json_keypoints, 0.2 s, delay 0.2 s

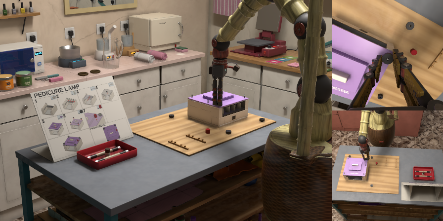R 571 -168 142, 1 -1 -100, -35 94 -1, 25. Base. Camera -692 1731 844, 61 -73 -31, -77 -64 0
{"arm": {"points": [569.9, -167.3, 262.4, 579.1, -189.6, 142.7, 563.5, -147.4, 142.1]}, "base": [0.0, 0.0, 0.000]}

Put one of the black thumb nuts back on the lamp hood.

{"arm": {"points": [568.3, -168.2, 261.7, 557.6, -184.8, 141.7, 580.2, -152.7, 141.7]}, "base": [0.0, 0.1, 0.000]}
